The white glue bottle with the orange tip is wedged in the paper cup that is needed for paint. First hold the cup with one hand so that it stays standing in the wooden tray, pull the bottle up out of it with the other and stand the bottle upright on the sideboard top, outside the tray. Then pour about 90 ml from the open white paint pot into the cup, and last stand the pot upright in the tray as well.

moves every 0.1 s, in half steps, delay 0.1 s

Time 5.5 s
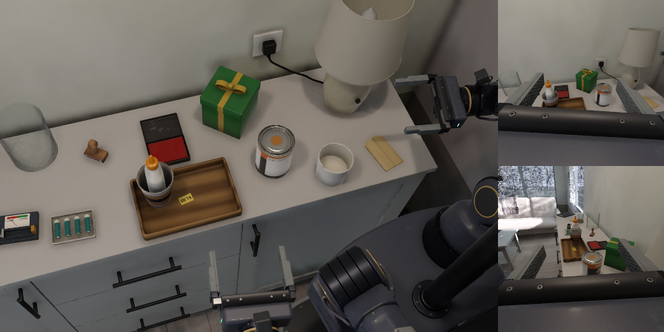C560 R592746433401507492491490599110e679688389 L506726339487507599599508513110e590737267

hold
R490504501 L496502506
R473510503 L490508514496502499500
R448516503498500501500 L481518525493502498500
R426524506498502501470 L472526535491502499460
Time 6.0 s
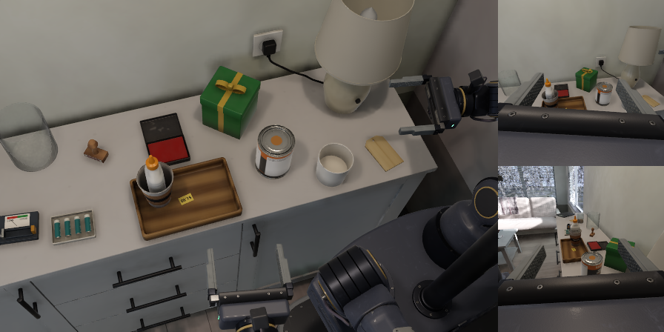C560 R584749433401507492491490599103e677688396 L503729342488510599599508512103e586735266

R411530506497502499500 L462532544487504498460
R403532505 L455538553485506499460
R401532506498502501500 L452542558485504499472e423468503
R403532505 L452542558484504497500e422468507
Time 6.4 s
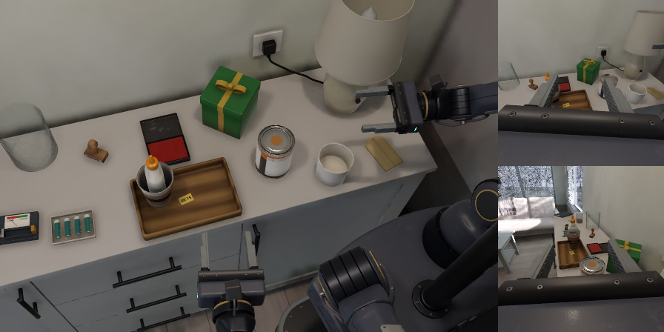C560 R565755434400507493492492599080e668690416 L495736353491520598599508507054e572728266

R402532503498502501500 L453540556484506497500
R399534502496502501500 L451542556484506497500
R401534499 L452542558483504499500
R404532496498502501500 L453540556483504499500
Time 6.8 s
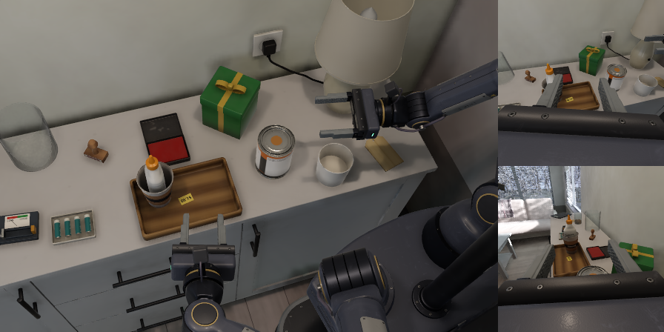C560 R540764434400506494493494600080e650697433 L482747367497534594600507501054e554719271

R403532493 L453540556485504499500e416470539
R403532488498502501500 L453542556485504499500e417474542
R403532482498502501500 L453540556482504497500e420474550
R407530481498502501500 L455538553482504497500
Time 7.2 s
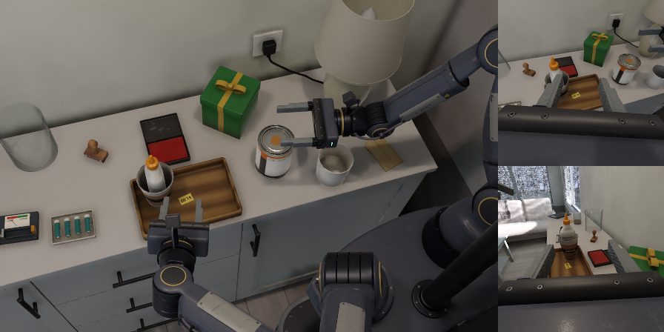C560 R518771431400506494494496600080e629706439 L471757380501545589600504496054e535713281

R406530477498502501500 L455540555485504499500
R408530472498502501500 L455540555485504499500
R410530469498502501500 L456538553485504499500
R409530467498502501500 L456538553485506499500
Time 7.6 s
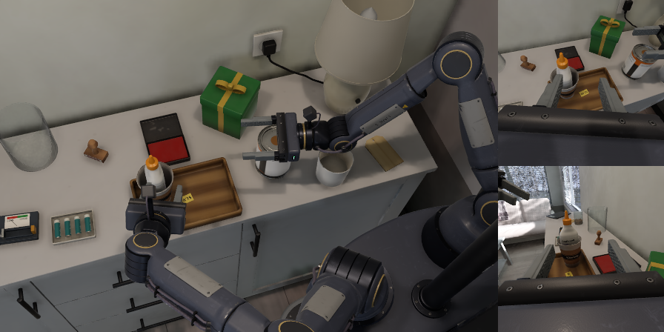C560 R500778425400506495495497600080e609715438 L462765390505554584600502493054e518711294

R411530467498502501500 L461534549485504499500
R410530465498502501500 L468528542487504498500
R411528467498502501500 L475522532491502499500
R418526470498502501500 L484516520494500500500
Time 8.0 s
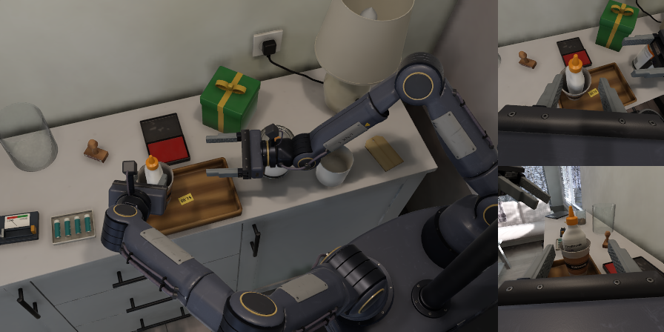C560 R479785418400506496496499600080e593726432 L453772400509562578599500489054e505715304

R437520475 L493506511496500501500
R456514483 L501500504
R476506491
R492500496
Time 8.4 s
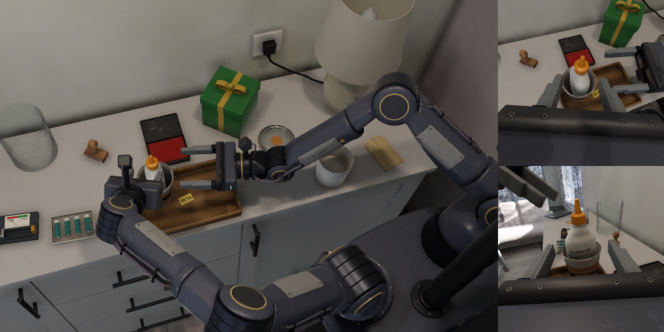C560 R468789414400506497496499600080e585734427 L452773401509563577599500489054e504715305

hold
R503498501498500501500
hold
hold
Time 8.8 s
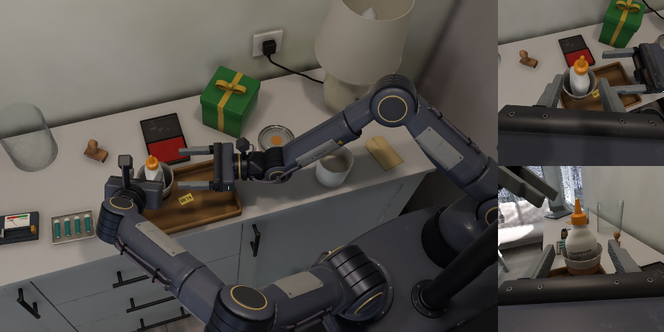C560 R468789414400506497497500600080e585734427 L452773401508563577599500489054e504715305

hold
R503496497
R505496496 L506496498
R506496498 L506494498
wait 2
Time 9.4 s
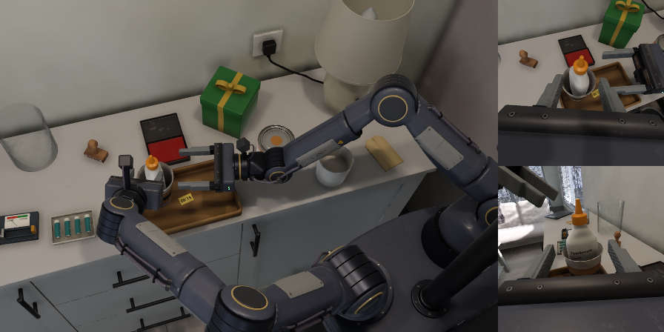C560 R469789413400506497497500600080e585733427 L453773401508563577599500489054e504715305

hold
R485502499
R466508499 L502500499
R448516496 L503508509
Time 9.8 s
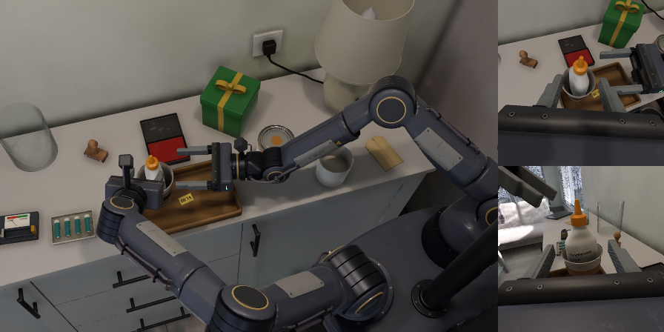C560 R463790414400505497497500600080e583737426 L452773401508563577599500489054e504715305

R438516498 L506516523
R440514497 L508524535
R447508499 L507530540
R455504498 L508526535
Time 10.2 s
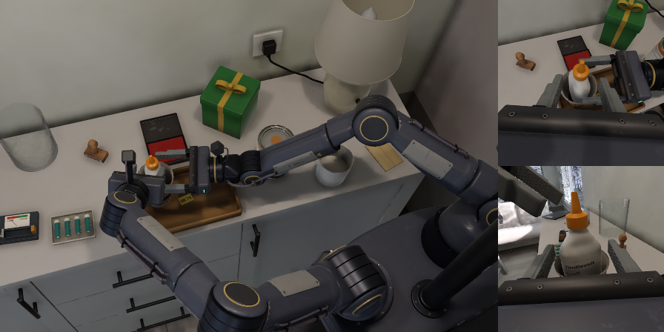C560 R451793413400506496497500600080e576748421 L453778408509563577599500489054e500718308

R463504498 L507520527
R478506497 L506516523
R491508499500502500500 L505516521500500500487
R497510499 L504514520
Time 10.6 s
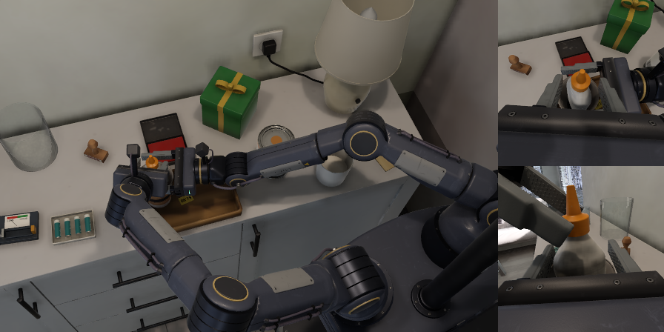C560 R445795413400506497497500600080e573755418 L454783415509563577599499489054e496721311

R502510499 L503512516
R504504499 L503506509
hold
R504500499
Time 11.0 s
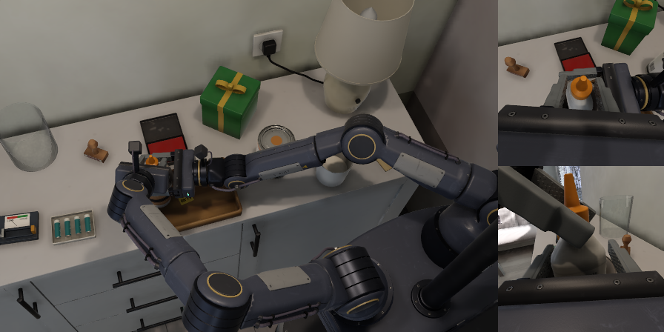C560 R444796413400505497497500600080e573757417 L454785417509563577599500489041e495722313

L504496499500500500460
hold
hold
hold
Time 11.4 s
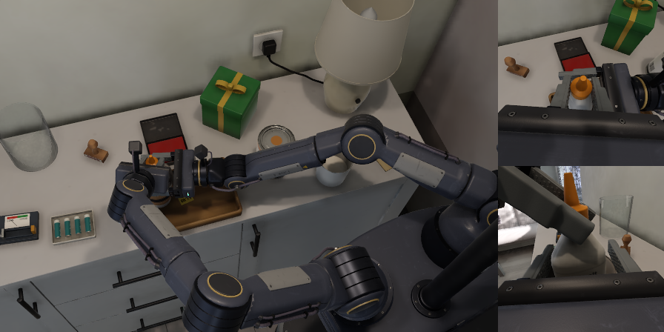C560 R444796413400505497497501600080e573757417 L454785417509563577599500489029e495722313

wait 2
L504488499
L504480499
L504472499
L504464499
L502452499
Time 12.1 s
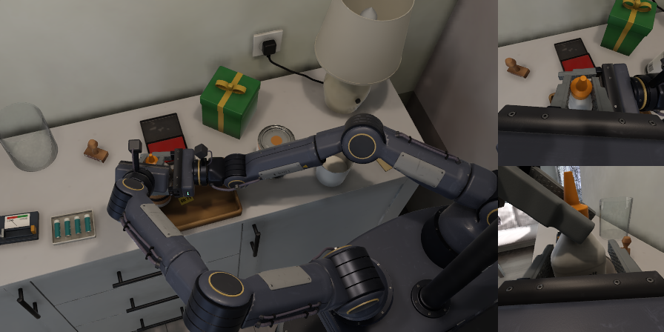C560 R444794413400504497497501600080e573756417 L454782417509563577599499489029e496721313

L502436499
L502420499
L501424497
L501430497
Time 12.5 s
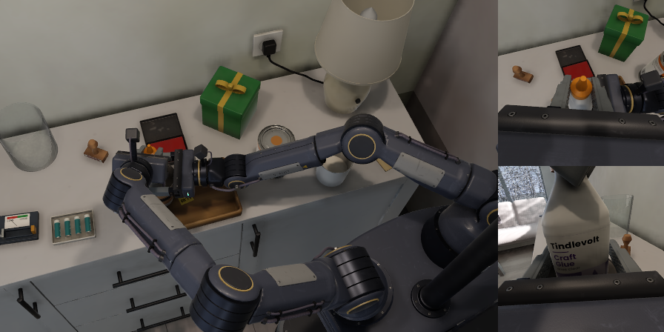C560 R445796413400506497497501600080e573757417 L454770417509563577599499489029e500715314

L501434497
L504450499
L504464499
L502480499
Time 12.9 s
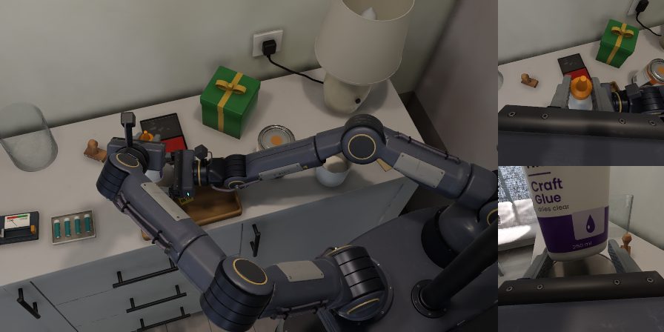C560 R445797413400506497497501600080e573757417 L454758417509563577599499489029e503711315

hold
hold
hold
hold
L488498502501496502500
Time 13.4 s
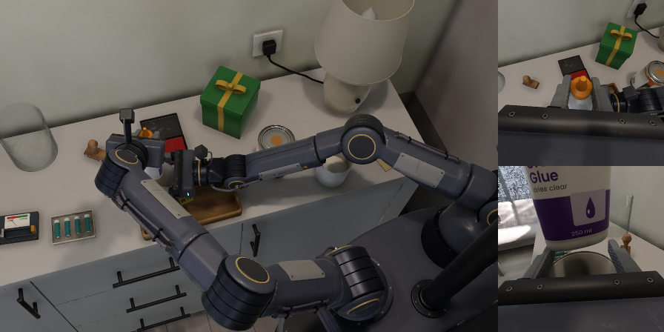C560 R444797413400506497497500600080e573757417 L454757417509563577599499489029e503711315

L470500504501490502500
L446504508500484500500
R504496499 L425506510500478500500
R508486499 L409510511500472500500
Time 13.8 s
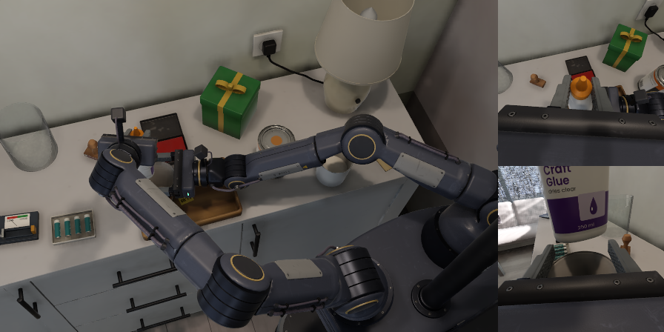C560 R444797413400506497497501600080e573757417 L442758418500563578600500500029e499714319

R516474499 L399520513500468500500
R536470501 L407542512501470502500e454552528
R555478501 L423566509501476502500e453564518
R568484501 L443584506502482499500e457566510
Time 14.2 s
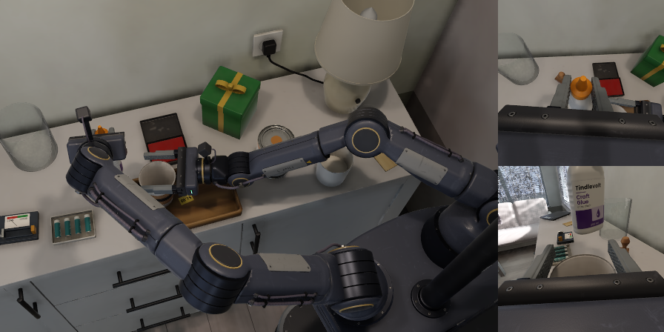C560 R450793413400506497497500600080e577747421 L423766421485563576598500519029e490724325

R572488501 L463592504500488500500e466560507
R574490501 L477586501501492502500
R572490501 L487572500501494502500
R557488500 L495554497500496500500
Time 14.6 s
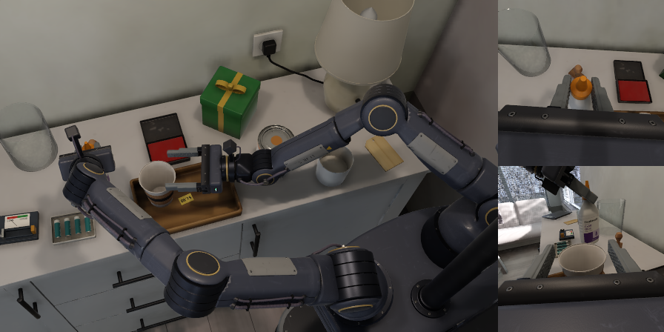C560 R467790414400506497497500600080e584735426 L415787422478563575596500528029e484735325

R540492501 L501538497
R521496499 L501522497
L503516497
L503514497
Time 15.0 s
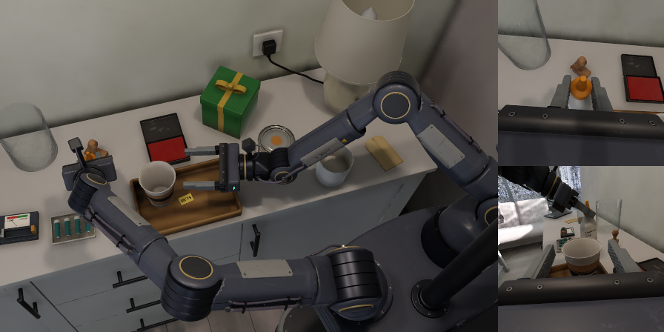C560 R472789414400506497497500600080e587732428 L414793422478563575596500528029e483739325

L504512499
hold
L504498499
hold
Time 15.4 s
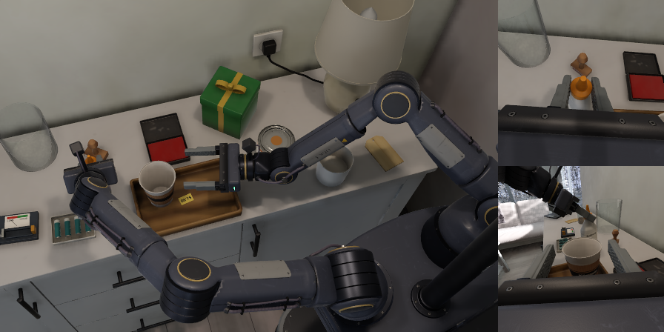C560 R472789414400506497497500600080e587732428 L414796422478563575596500529029e483740325

hold
R520494502502500499500 L504500499500500500533
R538490506501500497530
R561486511500500494500
R578484514501498489500
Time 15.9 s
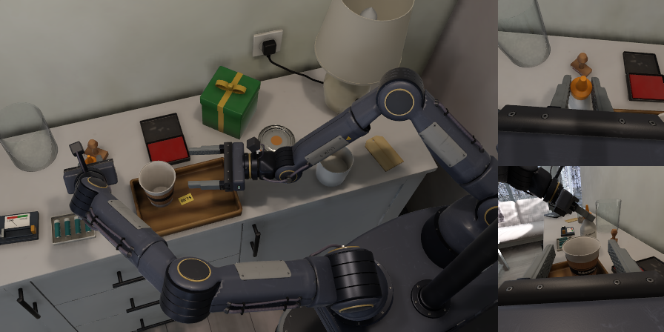C560 R477788415400507497497500600080e591727430 L414796422478563575596500529029e483740325

R592478518501498489500
R599476519501500489500
R601478519500500487500
R599482518500498487500 L502496499
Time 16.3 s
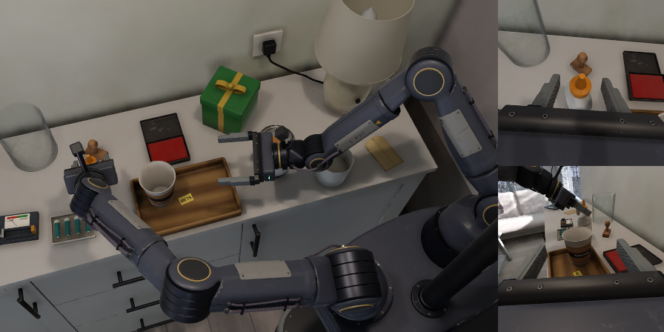C560 R497784419401516497497500600110e607713433 L415796422478563575596500528062e482740325

R601488519500498487500
R604492520500498487500 L504496499
R604500520500498487500 L505488490
R606506519500500487500 L508480478
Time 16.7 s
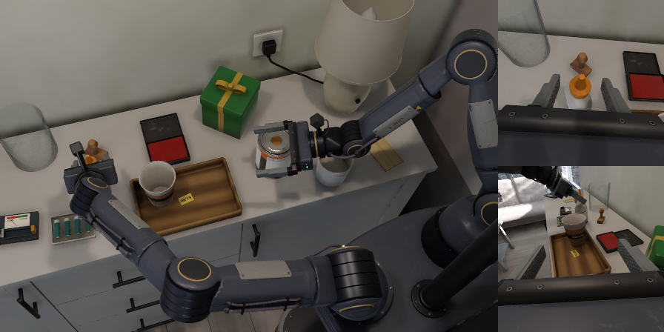C560 R522782424404526496496500600110e625704435 L415795421478563575596500529062e483739325

R603514518501500489500 L513468464
R603522518501498489500 L516458453
R599528519500498487500 L517456450
R597534520502498487500 L516458453
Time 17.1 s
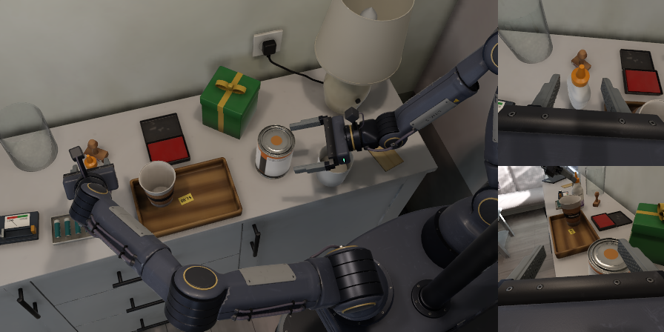C560 R544787428406535495495500600110e641700436 L417788412478563575596500529062e487733317

R599542518500498487500 L514466461
R594544517501500489500 L511476477
R592544518501500489500 L505488490
R592546518501498489500e551510513 L503496495
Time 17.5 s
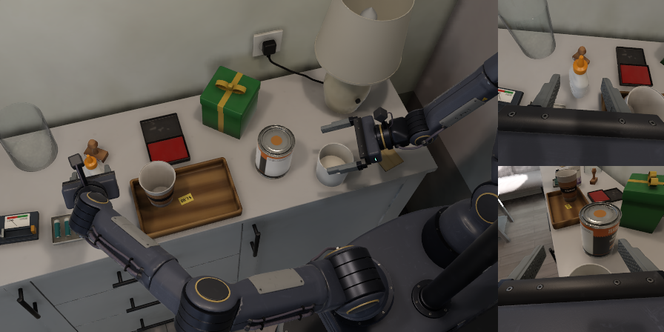C560 R565796433410543495495500600110e653701438 L419782406478563575596500529062e491729313

R588544517501498489500e548512511
R579538516501500489500e538508506
R558526510499500492500e524504503
R540518506e515504501
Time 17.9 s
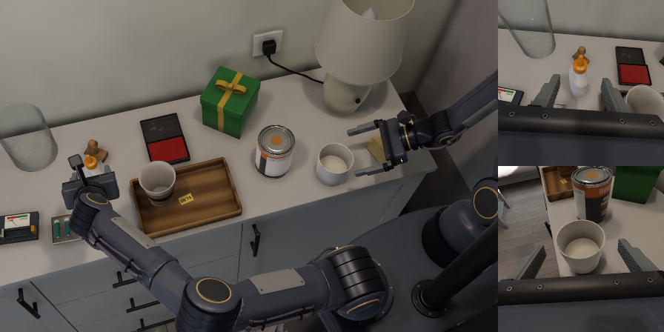C560 R580804436413549495494500600110e661703439 L419783406478563575596500529062e491729313

R520510504e505502503 L502498499
Re501500502
hold
hold
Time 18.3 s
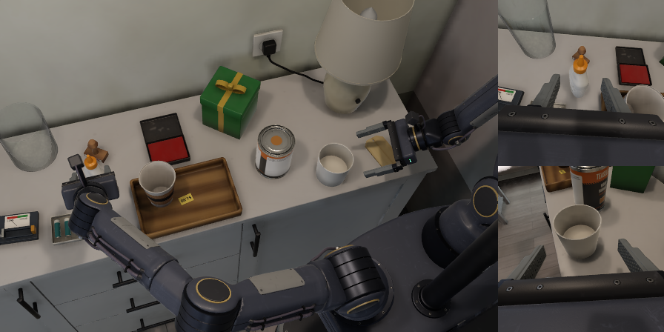C560 R584806437413550494494500600110e662703440 L419783406478563575596500529062e491729313

hold
R504498499502500499500
R497502497
R484508495
R470516493
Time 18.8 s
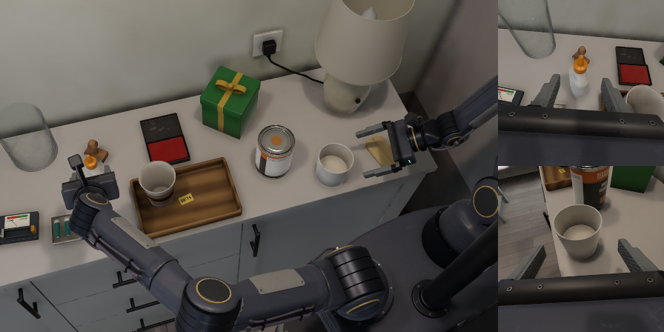C560 R582807436414550495494500600110e660704441 L419783406478563575596500529062e491729313

R457524491
R453526491
R456524494
R461522496
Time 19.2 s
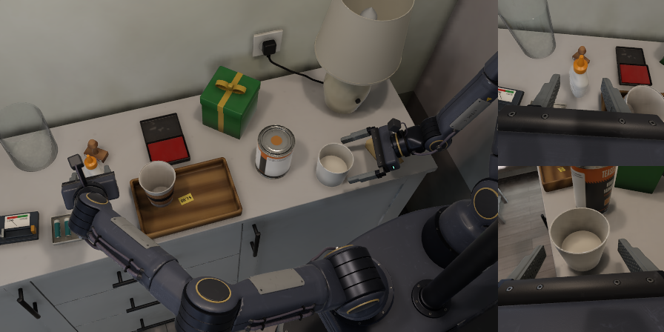C560 R570813434414550495494500600110e650710448 L419783406478563575596500529062e491729313

R472518497500500500500
R478514497500500500494
R480510498
R487506498
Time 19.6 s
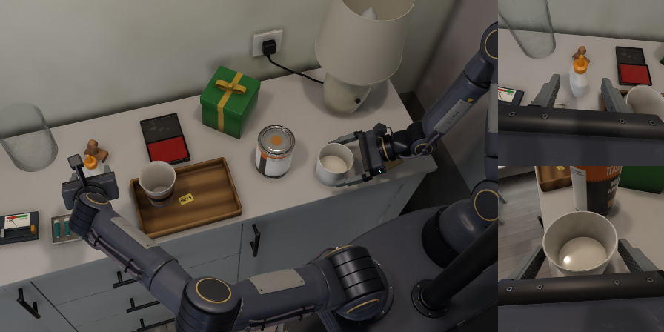C560 R565816434414550495494500600104e643714451 L419783406478563575596500529062e491729313

R497502499500500500495
R502500499
R502500499500500500494
hold
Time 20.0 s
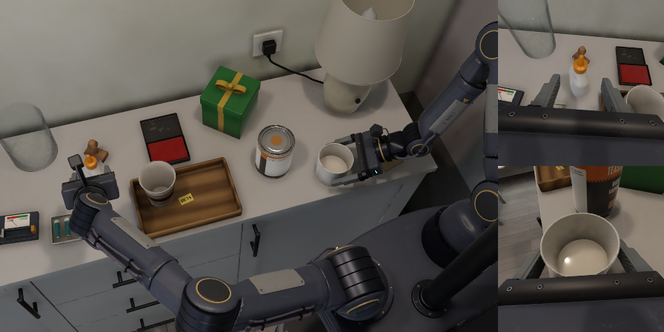C560 R565816434414550495494500600094e642715451 L419783406478563575596500529062e491729313

R504498499500500500494
hold
R502498499500500500494
R502498499
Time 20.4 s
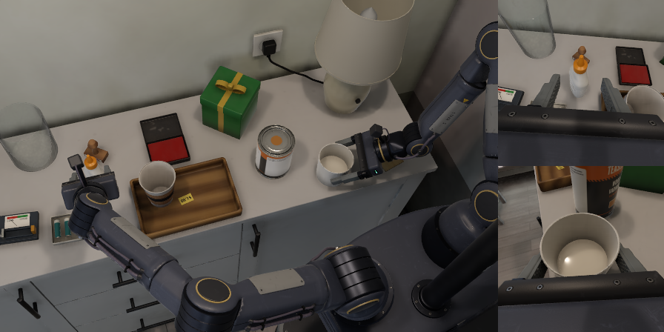C560 R565816434414551495494500600088e642714451 L419783406478563575596500529062e491729313

hold
hold
R502484499501500502494
R502468499
R499450496
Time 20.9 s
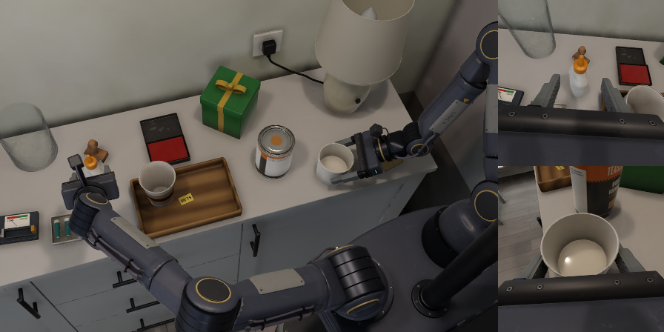C560 R565814434414550495494500600087e644712449 L419783406478563575596500529062e491729313

R491436492
R481426487
R471420482
R461420477
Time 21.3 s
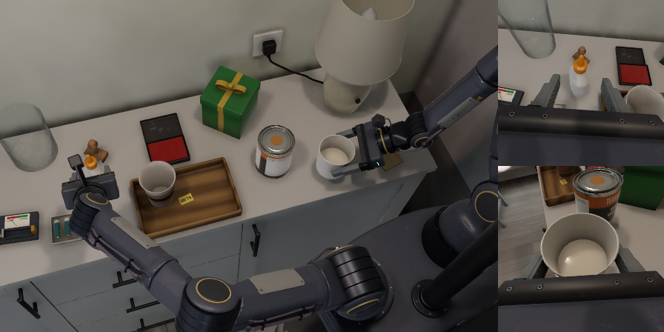C560 R560798432414550495494500600087e650701437 L419783406478563575596500529062e491729313

R456420475
R449424475
R444426477
R435438484
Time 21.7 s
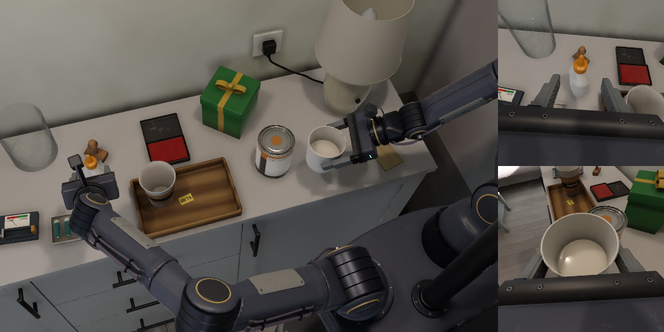C560 R548782426414550495494500600087e652694428 L419783406478563575596500529062e491729313

R427452489
R416470494
R410488503
R413504510
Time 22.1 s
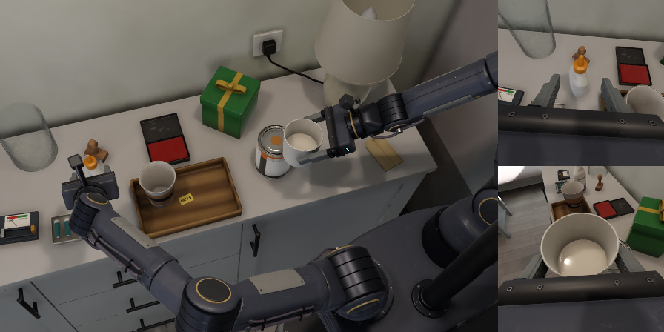C560 R530775425414550494494500600087e641695429 L419783406478563575596500529062e491729313

R415516516
R416522520
R416522520
R415524518
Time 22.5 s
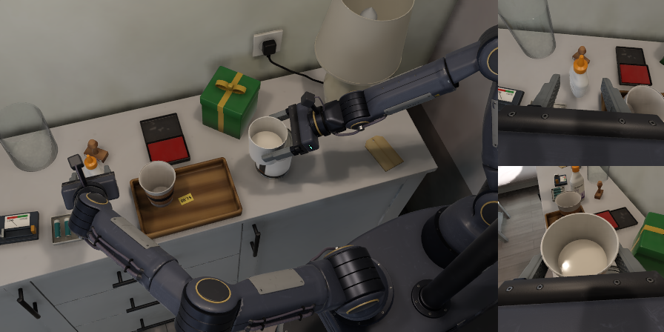C560 R512779428414550494493500600087e624703433 L419783406478563575596500529062e491729313

R415524518
R415524518
R416524520
R416524520501498502500
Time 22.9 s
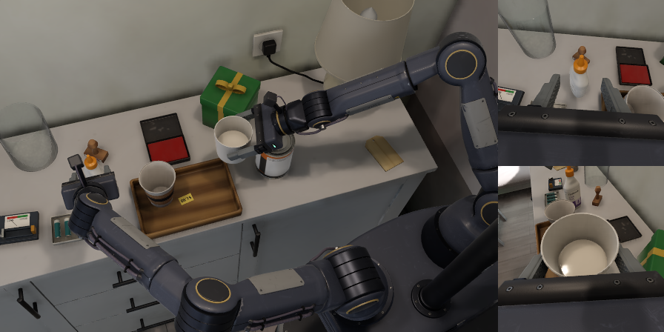C560 R490785432414550494493500600087e609717440 L419783406478563575596500529062e491729313

R416524520e444602534
R415524522e438602517
R415520518503500501500e437600500
R423518517508500499500
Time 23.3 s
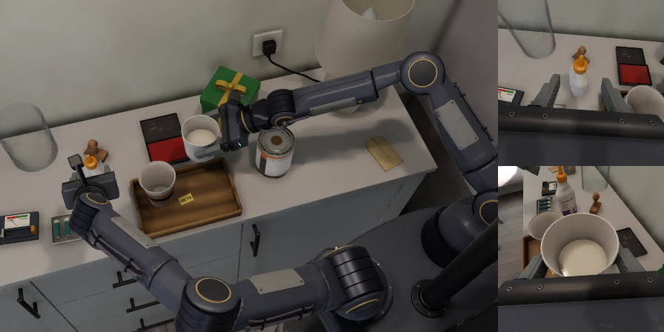C560 R470790436414550494493500600087e597739444 L419783406478563575596500529062e491729313

R432514512516500497500
R457502504525500494500
R484490497531502492500
R499482496531502492500
